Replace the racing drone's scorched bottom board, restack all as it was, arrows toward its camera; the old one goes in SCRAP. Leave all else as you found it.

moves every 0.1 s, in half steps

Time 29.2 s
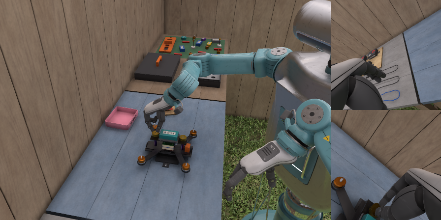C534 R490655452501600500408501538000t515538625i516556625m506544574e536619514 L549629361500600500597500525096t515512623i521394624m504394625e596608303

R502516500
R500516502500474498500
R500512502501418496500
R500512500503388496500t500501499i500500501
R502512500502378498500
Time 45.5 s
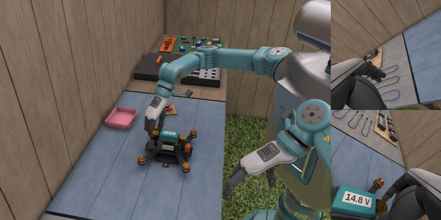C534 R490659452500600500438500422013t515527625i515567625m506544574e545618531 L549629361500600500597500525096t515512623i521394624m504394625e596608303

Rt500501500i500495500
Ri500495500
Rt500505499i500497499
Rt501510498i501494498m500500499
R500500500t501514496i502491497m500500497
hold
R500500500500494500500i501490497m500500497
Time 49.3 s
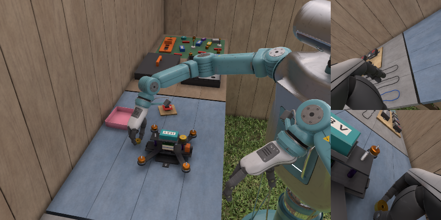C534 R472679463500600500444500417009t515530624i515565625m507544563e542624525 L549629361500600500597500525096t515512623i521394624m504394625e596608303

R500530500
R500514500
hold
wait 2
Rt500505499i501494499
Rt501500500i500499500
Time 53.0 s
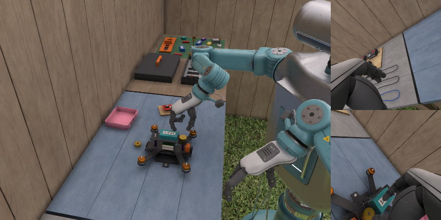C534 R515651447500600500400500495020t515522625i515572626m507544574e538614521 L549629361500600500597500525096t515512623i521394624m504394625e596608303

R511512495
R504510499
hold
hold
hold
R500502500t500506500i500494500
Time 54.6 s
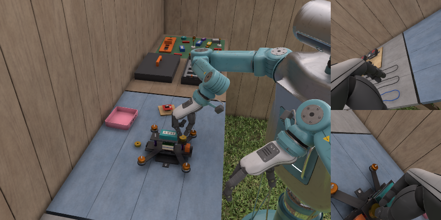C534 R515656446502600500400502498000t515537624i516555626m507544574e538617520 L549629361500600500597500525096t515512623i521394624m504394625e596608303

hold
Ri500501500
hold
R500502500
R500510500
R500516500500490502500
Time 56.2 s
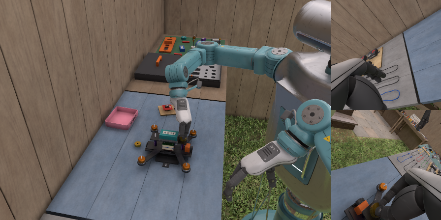C534 R516657446499600501520501402000t515538624i516555626m507544574e544613531 L549629361500600500597500525096t515512623i521394624m504394625e596608303

R504512503502382500500
R503512505502378498500e450506412
R501512504502380498500e453498406
R501504504502416498500
R500496502502466500500
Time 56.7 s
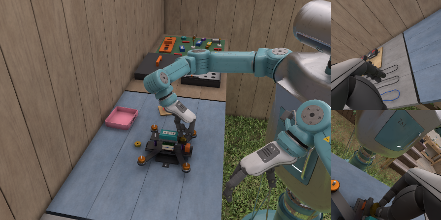C534 R516657446499600500589501455000t514538624i516556626m507544574e533614511 L549629361500600500597500525096t515512623i521394624m504394625e596608303

R500494502502532500500t500499500i500501500
R500494500502586502500
R500498500500614500500t501500500i500499500e546494589
R498498500498620500500
R498498500498616500500
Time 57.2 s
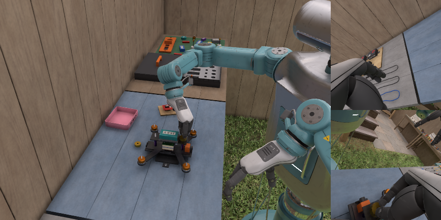C534 R516656446499600502527503404000t515537624i516556626m507544574e541613526 L549629361500600500597500525096t515512623i521394624m504394625e596608303

R500500500498608500500
R500500500498600500500
R498500500498598502500
R498500500500598500500e507504509
R498500500500604500500e492528489
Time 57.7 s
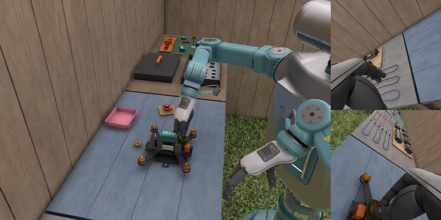C534 R516656447501600502440503420000t515537624i516556626m507544574e548611536 L549629361500600500597500525096t515512623i521394624m504394625e596608303

R498500500498612502500
R498498500498618502500
R498498502500618502500
R498506502500584500500
R500516500502534500500
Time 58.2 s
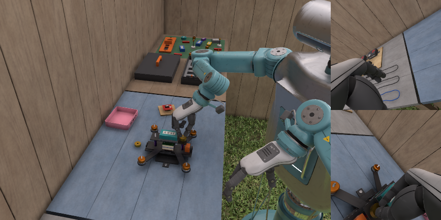C534 R515657446501600499400501496000t515537624i516556626m507544574e539618521 L549629361500600500597500525096t515512623i521394624m504394625e596608303

R500516500502468500500
R502512500502414498500
R502512500502390498500i500500499
R502512502502388498500i500500499
R502512502500392498500
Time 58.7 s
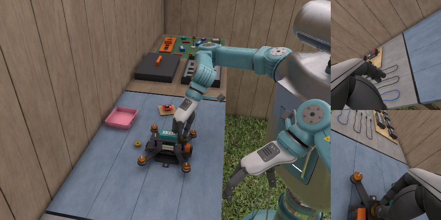C534 R516657446501600502432502427000t516539624i516557626m507544574e547616533 L549629361500600500597500525096t515512623i521394624m504394625e596608303

R500512502500396498500
R500512502500398500500i500498499
R500512502500396500500t498497501
R498512502498392500500t498497501i500499499
R498512502498386498500t499502499i501495498m500500499
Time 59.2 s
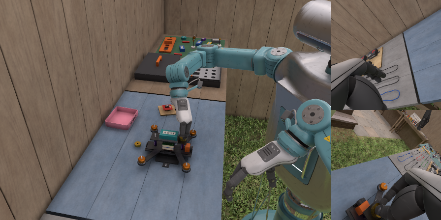C534 R516657446499600502520502402000t517540624i516558625m507544574e545616531 L550629361500600500597500525096t515512623i521394624m504394625e596608303

R500512502500382498500t499507498i502490497m500500497
R500510500500378500500t499512496i502485495e450502412
R500510500498380500500t500512495i503484494m500500497e452490408
R500502502498416498500t499509496m500500497e469488435
R497492504500466498500t499504498i502490496m500500497
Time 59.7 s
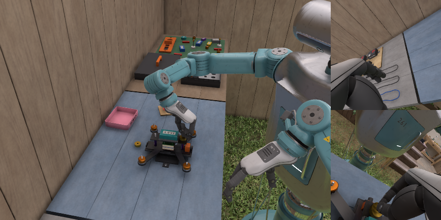C534 R516657446499600501589501455000t517545622i517555625m507544570e533616511 L549629361500600500597500525096t515512623i521394624m504394625e596608303

R497490504500530500500t499501500i501493498m500500497
R498494502500586502500t499503499i501492497m500500497
R498498500500614502500t498496501i499501500m500500506
R498498498498620500500t498495502i499502501m500500503
R498498498498618500500
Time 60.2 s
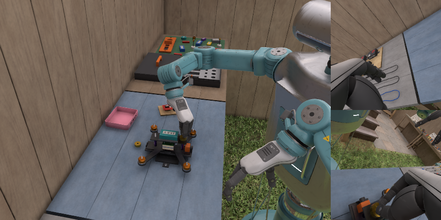C534 R516656446499600503527503404000t516539624i516556625m507544571e541616526 L549629361500600500597500525096t515512623i521394624m504394625e596608303

R498498500498612502500t499497501m499500502
R498500500498606502500
R500500498496602499500
R500500498498602500500m500500502e508524503
R498500500498608500500
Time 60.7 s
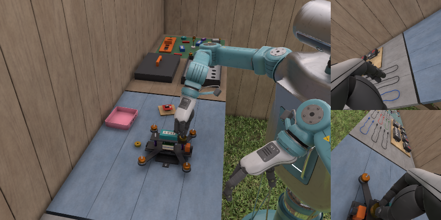C534 R516656446501600502437503422000t515538624i516556626m506543574e548616535 L549629361500600500597500525096t515512623i521394624m504394625e596608303

R496500501498614502500
R496498501500618502500
R498500502500614502500
R498508500500574502500e464514438
R500516500502520500500e491510480
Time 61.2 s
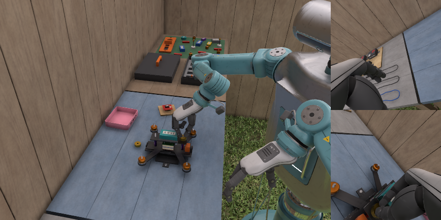C534 R515657446501600499400501496000t515537624i516555625m506543575e539622521 L549629361500600500597500525096t515512623i521394624m504394625e596608303

R500514502502456498500e523502536
R500514500502408498500e544488571
R502514500502386498500i500501500
R502514500502386498500
R502514502500390498500
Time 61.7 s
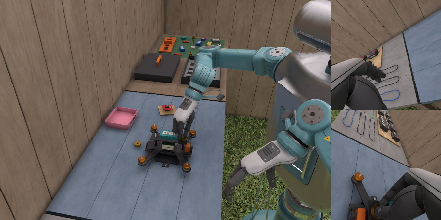C534 R516657446500600502436501423000t516538624i516556625m506544575e547619534 L549629361500600500597500525096t515512623i521394624m504394625e596608303

R500512502500394498500
R500512502500396498500t498500500
R500512502500396500500
R498512502500392500500
R498512502500386498500t497500500
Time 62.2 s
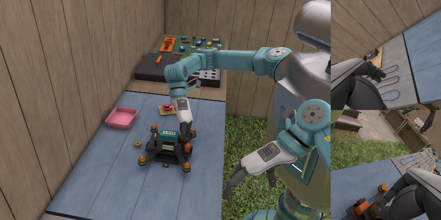C534 R516657446499600502526502403000t517538624i516556625m506544575e544619530 L550629361500600500597500525096t515512623i521394624m504394625e596608303

R498512502500380498500
R500512502500376500500i500501501e450494410
R500510502500388500500t497499500e458486415
R498502502500430498500t497499501e474488444
R498494502500484498500t498499501
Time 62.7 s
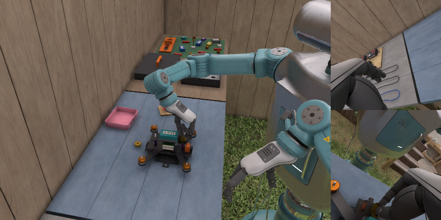C534 R516657447499600501589501455000t514539624i516556626m506544575e534618510 L549629361500600500597500525096t515512623i521394624m504394625e596608303

R498494500500548500500
R498496498500596502500t500499500i500499500
R498498500500618502500t502500499
R498498500498622500500i500499499
R498500500496618499500
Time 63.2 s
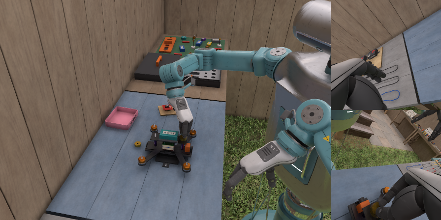C534 R516656447500600503520503402000t515538624i516555626m506544575e542618527 L549629361500600500597500525096t515512623i521394624m504394625e596608303

R498500498498612502500
R500498498498606502500
R500498498498602500500e516508516
R498498500496580499500e506524501
R496500499498542500500
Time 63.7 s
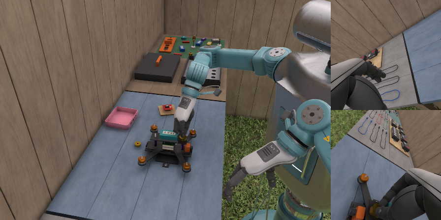C534 R516656446501600501441501419000t515538624i516555625m506544575e549619535 L549629361500600500597500525096t515512623i521394624m504394625e596608303

hold
hold
R500500500500500500500
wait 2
R500500502500546500500e494516487
R499500504500594500500
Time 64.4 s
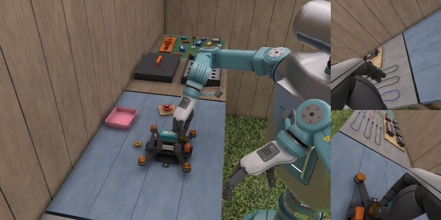C534 R515656447501600502430502428000t515538624i516555625m506544575e548621533 L549629361500600500597500525096t515512623i521394624m504394625e596608303

R500500502498616500500
R498500502500616502500
R498506502500578502500
R500514500502528502500
R502514500502462500500
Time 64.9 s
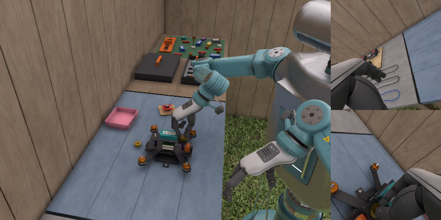C534 R515657447501600499400501496000t515538624i516555625m506544575e540627520 L549629361500600500597500525096t515512623i521394624m504394625e596608303

R502512498502410498500
R502512500502386498500
R504512501500382498500t499499501
R502510502500386500500i500499500
R502510502500390500500
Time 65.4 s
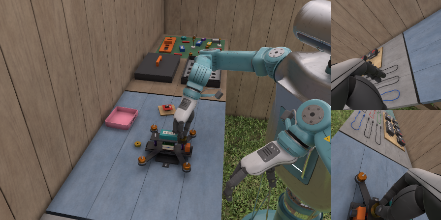C534 R516657446501600502444502417000t516540624i516557626m506544575e549621534 L549629361500600500597500525096t515512623i521394624m504394625e596608303

R500510502500390500500t498497501i500498500
R500510502498390500500t498496502
R500510502498388500500t497495501
R500512502500382500500i501498499
R500512500500378500500t496494501i500497499e449502416
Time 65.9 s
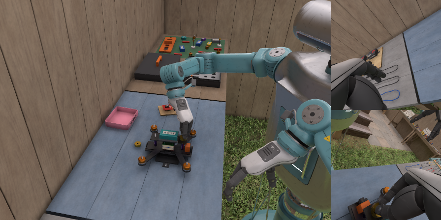C534 R516657447499600501540502408000t517540624i516557626m506544575e542623524 L549629361500600500597500525096t515512623i521394624m504394625e596608303

R500512502500376500500t496494501e450492410
R500508502500394500500i500497499e461490420
R498498500500440498500t496494501
R498492500500498500500
R498494500500560502500
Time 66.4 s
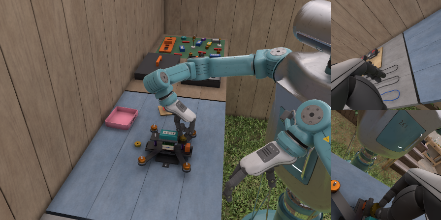C534 R516656447499600501588502452000t513535625i516554625m506544575e534621510 L549629361500600500597500525096t515512623i521394624m504394625e596608303

R500498500500602500500t501502500i500501500
R498500500498620500500t502503500
R498498500498620500500
R498498500498616500500
R498500500498612502500
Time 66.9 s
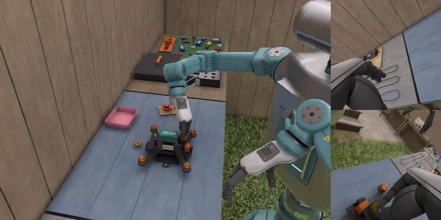C534 R516656447500600503516503401000t514537625i516555625m506544575e545621530 L549629361500600500597500525096t515512623i521394624m504394625e596608303

R500500500498606502500
R500500500498602500500e513488520
R498500500498604500500
R498498500498608500500
R498498500498612500500
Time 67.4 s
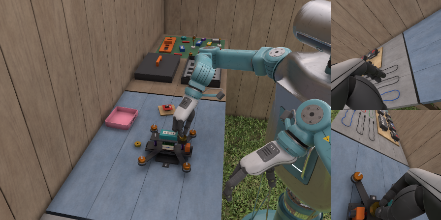C534 R516656447501600501422502438000t515537625i516555625m506544575e547620533 L549629361500600500597500525096t515512623i521394624m504394625e596608303

R498500502500618500500
R498504502500596502500
R498512500500550502500
R500516500502488500500e507498511
R500512500502428498500t501501499e534488559
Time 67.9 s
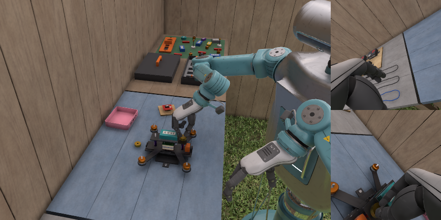C534 R515657447501600499400501491000t515537625i516555625m506544575e541624521 L549629361500600500597500525096t515512623i521394624m504394625e596608303

R500514500502394498500
R502512502502384498500
R502512502502386498500t499501500i500501501
R502512502500390498500
R502512502500392498500
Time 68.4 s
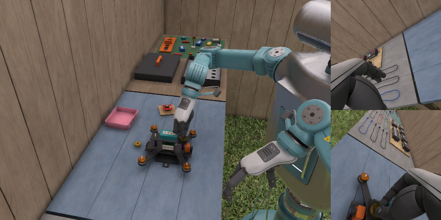C534 R516657446500600502453501412000t515538624i516555625m506544575e549619535 L549629361500600500597500525096t515512623i521394624m504394625e596608303

R502514502500392498500i500502501e482500481
R502514502500390498500e467504461
R502514502500384500500e458510441
R502514502502378500500i499503501
R501514504502376500500
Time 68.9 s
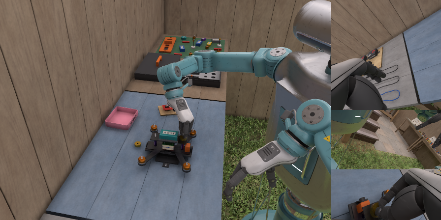C534 R516656446498600501550501413000t515538624i516554625m506544575e540620523 L549629361500600500597500525096t515512623i521394624m504394625e596608303

R501512504502380498500i499504501
R499506504502418498500
R500496502
R500494502500530500500i499505500e510494528
R500496498500584502500i500503500
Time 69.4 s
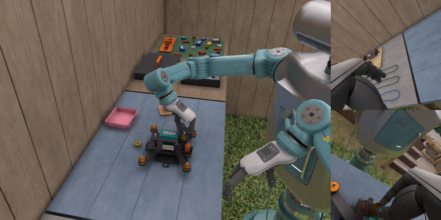C534 R516656447499600501585502447000t515538624i516558626m506544575e535620512 L549629361500600500597500525096t515512623i521394624m504394625e596608303

R498498500500614500500i500499499
R498498500498622500500i500498500
R498498500496618499500
R498500498496614501500
R498500500498610502500i500499500
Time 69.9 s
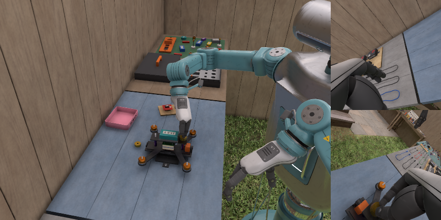C534 R516656447500600502496502400000t515538624i516557626m506544575e546619532 L549629361500600500597500525096t515512623i521394624m504394625e596608303

R498498500498606500500
R498498500498606500500e504510501
R498500500498610500500
R498500500498612500500
R498500502498616500500
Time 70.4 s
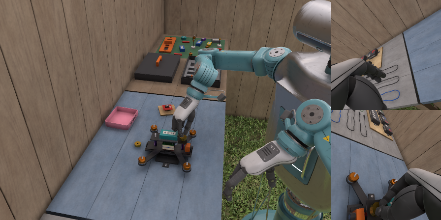C534 R516656447502600501415502448000t515538624i516556626m506544575e546621531 L549629361500600500597500525096t515512623i521394624m504394625e596608303

R498502502500610502500
R498508500502568502500
R498516500502514500500
R500514500502450498500
R502512500502404498500
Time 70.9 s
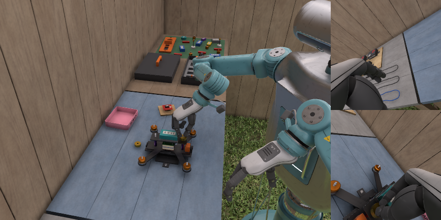C534 R515657447501600500402501481000t515539624i516557626m506544575e542625523 L549629361500600500597500525096t515512623i521394624m504394625e596608303

R502512502502386498500t500499500
R502512502500386498500
R500512502500390500500t498497501i500498499
R500512502500392500500
R500512502500392500500
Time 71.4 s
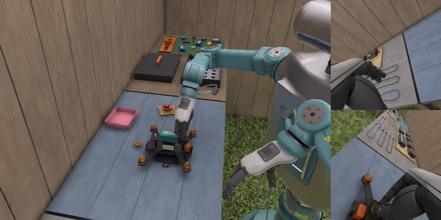C534 R516657447500600502463502407000t517540624i516558626m506544575e549620535 L549629361500600500597500525096t515512623i521394624m504394625e596608303

R500512502500390498500t497496501i500497499
R500512502500386498500i501497499
R500512502500382500500t497495502i501496499e451502430
R500512502498378500500e449498418
R500512502500376498500t497495502e451498406
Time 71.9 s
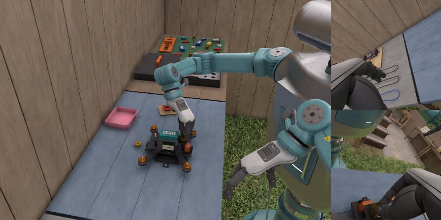C534 R516657447498600501561502421000t516540624i516557626m506544575e539621520 L549629361500600500597500525096t515512623i521394624m504394625e596608303

R500508502500398498500t496494501i500496499e463498420
R498500502498446498500i500496499
R498494500498506500500
R496494499498566500500
R498498500500604500500t501501499i500502500
